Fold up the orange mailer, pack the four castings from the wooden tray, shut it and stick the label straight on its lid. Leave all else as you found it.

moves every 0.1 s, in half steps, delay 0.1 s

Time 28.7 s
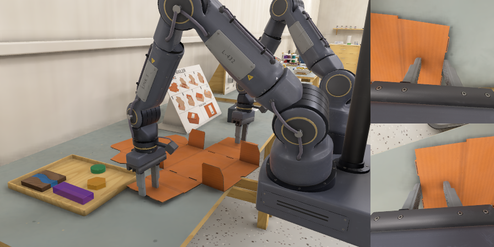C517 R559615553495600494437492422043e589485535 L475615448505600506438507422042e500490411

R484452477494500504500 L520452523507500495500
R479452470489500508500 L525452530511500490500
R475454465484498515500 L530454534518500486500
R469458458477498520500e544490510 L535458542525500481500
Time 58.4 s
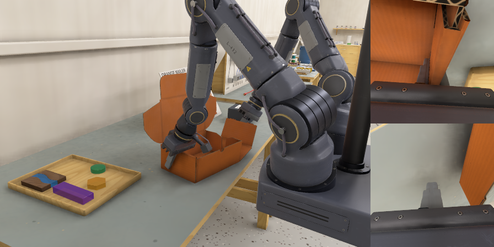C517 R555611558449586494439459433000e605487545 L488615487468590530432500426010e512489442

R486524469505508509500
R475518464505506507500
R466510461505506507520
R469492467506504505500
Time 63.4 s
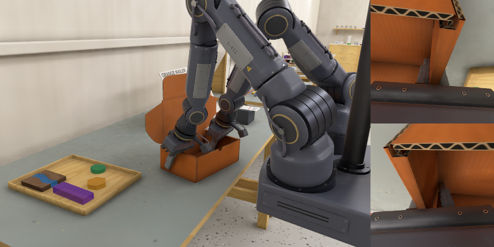C517 R529614530482589542434521428024e559496469 L488615486468590529433500426009e513489442

hold
hold
hold
R505496498 L503498499
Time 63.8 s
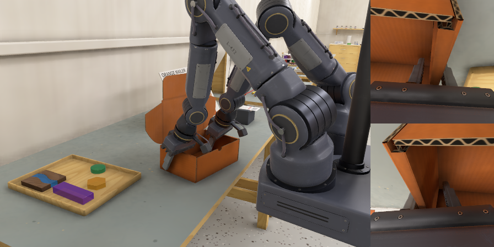C517 R528614531480588543434520428044e559496469 L488615487468590529433500426029e512489442

R511472490496500505500 L511474490e522478491
R519444480491500509500 L522446482e552452481
R526424473489500513500 L529424476e579436474
R529418472488500512500 L529418472503500499514e597434474
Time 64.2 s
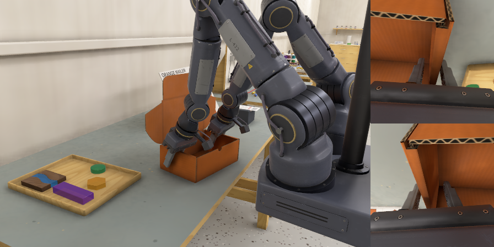C517 R530607528477589540433515427044e569486470 L491608484468590530433500426029e522480439

R528424478479500516500 L522420468512498494500e556444429
R529432485471498519500 L514426467524498492500e505460376
R525454494471498519500 L503448470528498489500e467486366
R519476498475498515500 L498468477525498490500e457506386
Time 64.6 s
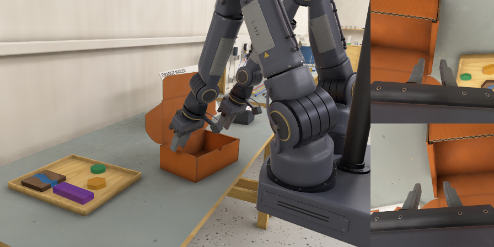C517 R536592524466591525433495426044e590470487 L494592478471587539433511426037e527472419

R513488504480500513500 L496482485520498492500e456516408
R511490505481500511500 L495484487520498492500
R513488504481498511500 L495482487521498493500
R513488504481498511500e552502572 L494480484521498493540
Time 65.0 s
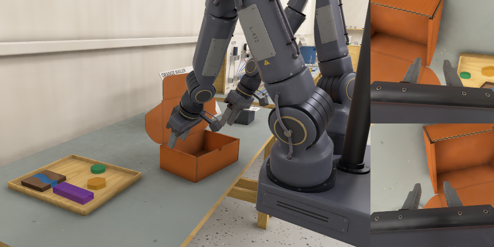C517 R539589525458590512434479427044e601468505 L494588475476582551436526428043e519476400

R513488504480498513500e558506573 L488476479518496491540
R515486505474498516500e567512577 L481470471515494487540
R520482510472498517500 L477464469515494487540
R520480510472498517516 L476464466513494486540
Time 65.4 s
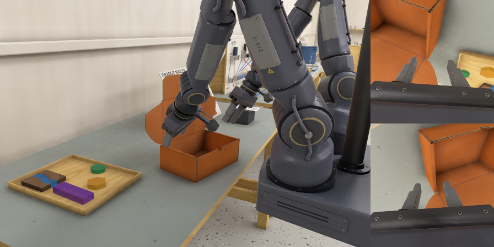C517 R541586526449586497439461431044e614470519 L491583470480577560440539430074e521478386

R520482510480498513500 L478472472507496490528
R519486511489498504500 L481480480497496492500
R521490512495498496500 L483484485491496496500
R523490511499498493500 L484484483488496497500
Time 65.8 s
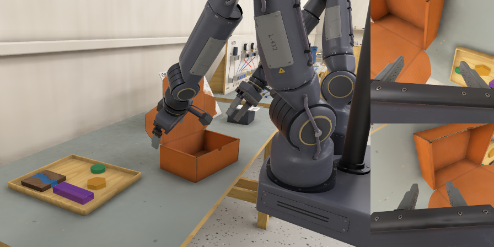C517 R545583528444582486442450436060e620470521 L486578465483577562445545429109e528475386

R523490511499498493500 L485484481488498497500
R523490511499496493500 L483484481487498496500
R521490512499496493500 L485488481487498494500
R521490512499496493500 L484486483487496496500
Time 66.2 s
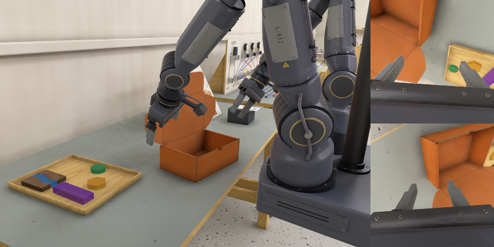C517 R549581531449584484441452435060e623469519 L482575461484582554447540425109e531472389

R523490511498498495500 L484484483488498497500
R523492511498498495500 L484482483488498497500
R525490512502496492500e506494487 L481482480487496496500e521484548
R526490515504496487500 L481482480485496495500e522484555
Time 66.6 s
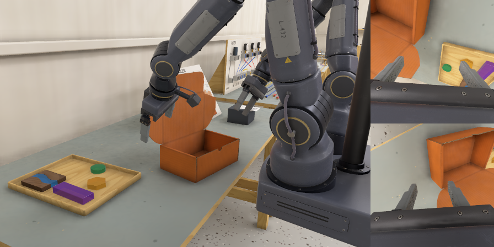C517 R554579533453586482440454434060e625469517 L479572458486587547450535421109e535469396

R530488517508496484500 L478478476483496494500e521488557
R532490517508496484500 L476478475482496496500e516492550
R530488517508494484500 L478478476484496497500e510494547
R530488517508494484500 L478478476483496494500e508496548
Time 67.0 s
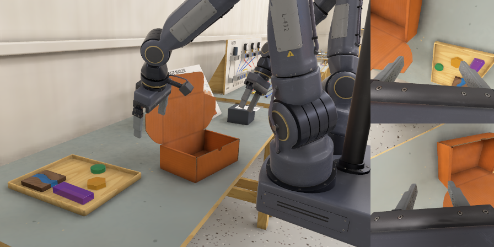C517 R559577536461591485438462431060e628468515 L475568454488592538453529417109e538468404

R530490517508496484500 L478480476483496494500e504500546
R541484525510494478500 L469472467477496493500e501504563
R566474538515488465500 L451454450466492488500e492514598
R578470546518486458500 L441442443458492486500e479526617
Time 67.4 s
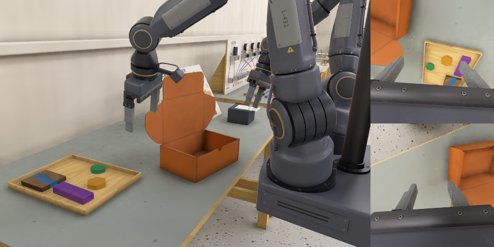C517 R567574541477597490437477425060e632468513 L468563448492597523457517411109e539468420

R566474543518490462500 L450450451464492487500e474532601
R544482528512494475500 L469468467476494490500e477526566
R522490510 Le487514531
R509496500 L499496493
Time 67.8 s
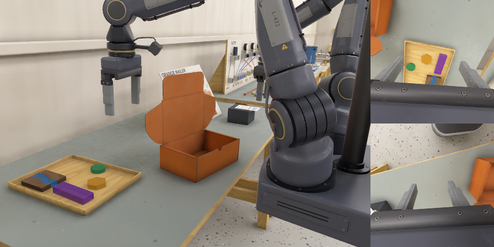C517 R578570549498600500440498420060e634468513 L460554440500600502463501407109e535472434

L502500496
hold
hold
hold
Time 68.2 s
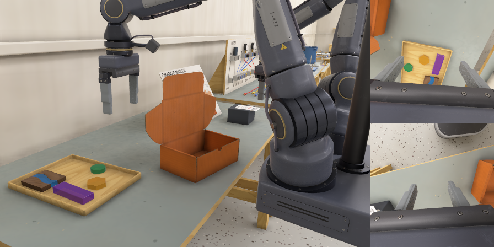C517 R579570549499600500440499420060e634468513 L459554439500600500463500407109e534473435

R499500497 L499500497
hold
hold
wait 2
B507505495
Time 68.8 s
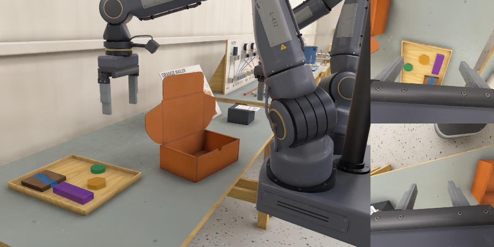C517 R578570549499600500440499420060e634468513 L459554439500600500463500407109e534473435

B519512486
B533521477
R494502499501500498500 B541526472
R496500498 B543527471
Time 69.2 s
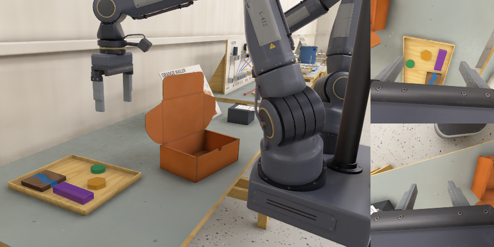C517 R575570550499600500437499422060e628468512 L452554444500600500460500408109e526473438

B537523474
B524515483
hold
hold
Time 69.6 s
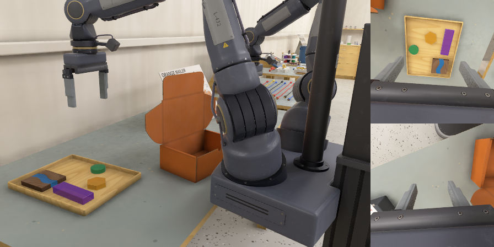C517 R564570554500600500432500427060e616468512 L433555457501600500453500412109e508473445

hold
hold
hold
hold
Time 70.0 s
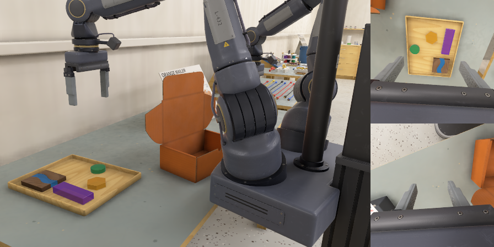C517 R565570554500600500432500427060e616468512 L435554457500600500453500412109e508473445

hold
hold
hold
L501502503
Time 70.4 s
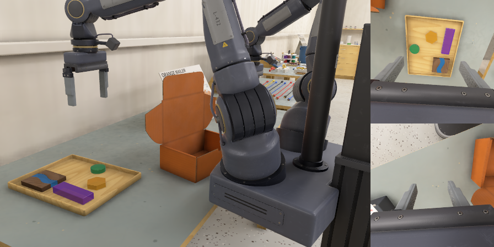C517 R564570554500600500432500427060e615468512 L434554457500600500453500412109e508473445

L502508510505502498500
L503514521510504498500
L507522532515506496500
L508528544520508496500
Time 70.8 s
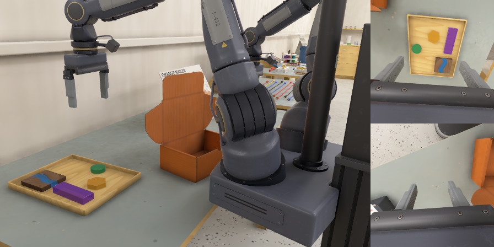C517 R564570554500600500432500427060e615468512 L434556459501600503452503412109e507473445

L509534555526508497500
L510538562529508496500e482508505
L513540571533508496500e480510506
L514540578537506498500
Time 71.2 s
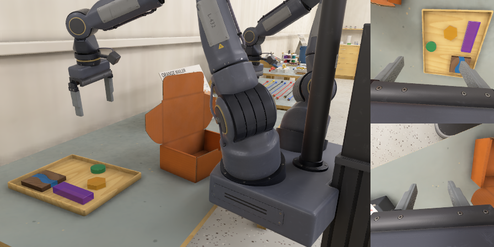C517 R564570554500600500432500427060e615468512 L436564472505597522447521418109e503475446

L513538579538502499500
L510536580541498498500
L510534580543494499500
L506532579543490499500
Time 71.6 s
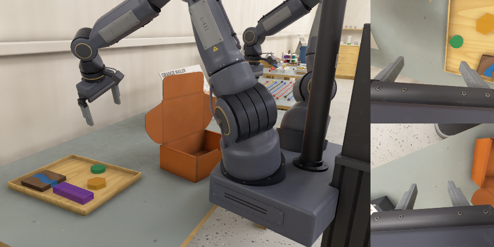C517 R564570554500600500432500427060e615468512 L438571487507590544446540426109e498477445

L503530572540484499500
L496528563536478500500
L493528550532472498500e464518487
L489526537529466496500e462518482
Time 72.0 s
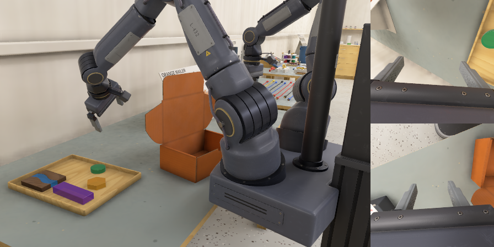C517 R564570554500600500432500427060e616468512 L438578502501574567454560435109e491480444

L483526521523460493500e467516482
L479528507518454491500e473514487
L478528491512452488500e478512490
L474530476507448486500e483510489
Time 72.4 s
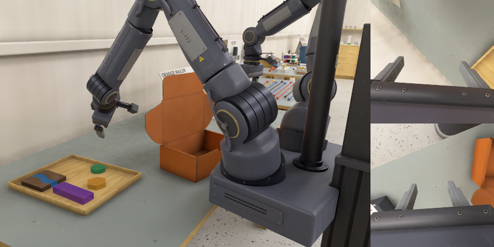C517 R564570554500600500432500427060e616468512 L435584507485562577474572436109e485484441

L467532462501446485500e486506489
L462536446493448488500e489504490
L459542425480450490500e490502484
L464546409465462494500e490502475
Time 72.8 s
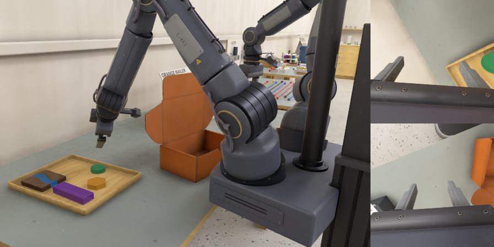C517 R564570554500600500432500427060e615468512 L427592498461565565509573432109e481485437

L476540411455482496500e489500468
L492530420452502494500
L503520430451514492500e489498463
L509510435452522490500e492498465
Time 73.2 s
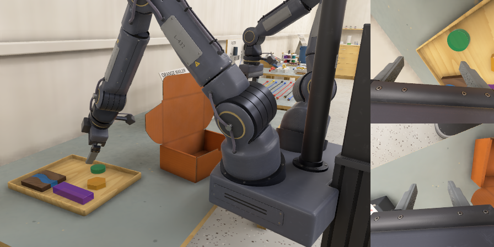C517 R564570554500600500432500427060e616468512 L423599483458581541519552417109e479485432

L516502443458526486500e494498466
L520498445461530484500e494500466
L522492451468530484500
L524488456471530482500
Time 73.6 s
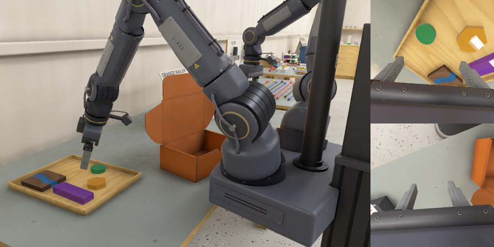C517 R564570554500600500432500427060e615468512 L426600471471593520507523403109e478485425

L525484461476528482500
L525482466480526481500
L524480469484524483500
L522482473488522483500
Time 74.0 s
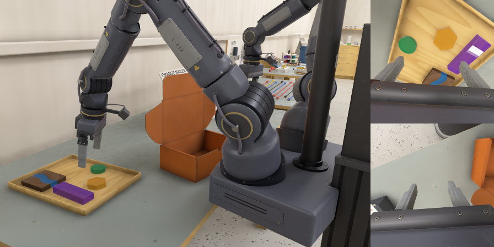C517 R564570554500600500432500427060e615468512 L430598463486599508488506401109e478484419

L519482478491518487500
L516486481493514488500
L513488486494512490500
L510492489496508494500
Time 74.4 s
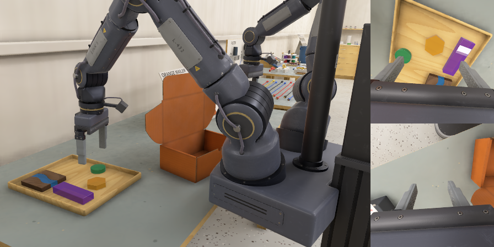C517 R564570554500600500432500427060e615468512 L435594458498600501475501403109e478484416

L507494495
hold
L502498501500500500500
hold
